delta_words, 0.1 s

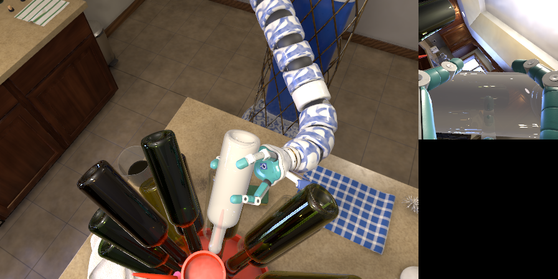R 23 554 246, -79 -43 -43, -16 -53 83, 75, tips 0 -46 147, 37 23 147, -40 24 151. Camera 1102, -4 86 51, 100 4 0

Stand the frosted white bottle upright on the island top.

R right 1 up 15 away 3 tipaway 1 tipright 1 close 16t500513498i491500499m520487497
